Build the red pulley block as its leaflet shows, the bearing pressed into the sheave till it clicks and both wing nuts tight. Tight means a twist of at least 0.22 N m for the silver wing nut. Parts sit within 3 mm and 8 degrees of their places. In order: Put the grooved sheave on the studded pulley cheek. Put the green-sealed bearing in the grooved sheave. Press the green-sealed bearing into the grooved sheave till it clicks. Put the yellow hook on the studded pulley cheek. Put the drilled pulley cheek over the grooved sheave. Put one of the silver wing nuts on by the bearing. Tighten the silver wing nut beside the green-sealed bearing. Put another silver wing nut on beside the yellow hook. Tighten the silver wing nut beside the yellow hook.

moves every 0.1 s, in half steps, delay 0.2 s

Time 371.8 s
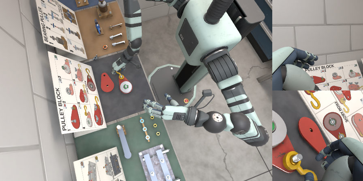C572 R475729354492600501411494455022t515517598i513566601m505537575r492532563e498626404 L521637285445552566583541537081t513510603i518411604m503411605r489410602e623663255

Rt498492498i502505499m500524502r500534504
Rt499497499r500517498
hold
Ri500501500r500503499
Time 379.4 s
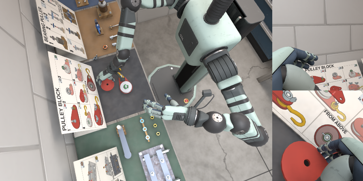C572 R458726336499599489403497477074t513496605i518583606m503580605r490577602e498633396 L521637285445552566583541537081t513510603i518411604m503411605r489410602e623663255

R555490497500494500500
R557496498500494500500
R557498498500494500500
R557498498500494500500t498519501i498491501m501494500
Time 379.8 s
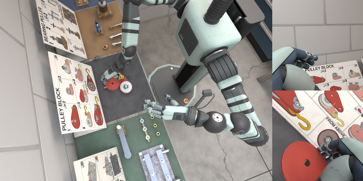C572 R467722335500599489404497472074t513496605i518583606m503580605r490577602e500627396 L521637285445552566583541537081t513510603i518411604m503411605r489410602e623663255

R556500495500494500500
R555504497500494500500
R541518499500494500500
R527528501
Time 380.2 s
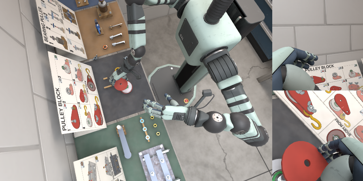C572 R479722334500599489405497468074t512496604i517583606m503580605r490578602e502625393 L521637285445552566583541537081t513510603i518411604m503411605r489410602e623663255

R514520501500498500500
hold
R502498504
R502498504
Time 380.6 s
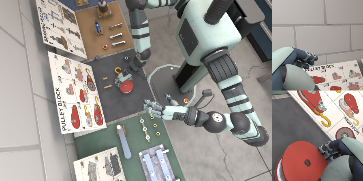C572 R486727333500599489406497465074t512496604i517583605m503580605r490578602e503627390 L521637285445552566583541537081t513510603i518411604m503411605r489410602e623663255

hold
hold
R498500503
R495504506500502500500
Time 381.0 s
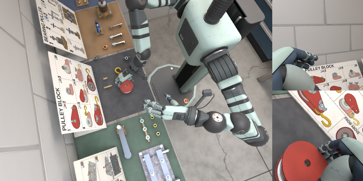C572 R486727333500599489406496465074t512496604i517583605m503580605r490578602e503628390 L521637285445552566583541537081t513510603i518411604m503411605r489410602e623663255

R495506506
R498508503
R502508501
R503508502
